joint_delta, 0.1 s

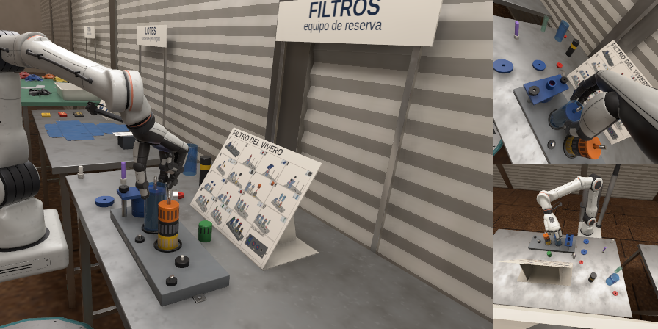R joints 59 -3 105 8 94 -125, 383 -288 149, -1 -2 -100, 87 50 -2, 52, tips 21 27 176, 33 100 178, 9 101 178, -14 61 79, -31 59 72. Torso joints 378. Base. Camera 83 -1154 507, 53 79 -29, 84 -53 9

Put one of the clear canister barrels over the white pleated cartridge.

R501500501502500498505t500496500i500504500m500504500r500500500l501500501 B500500500
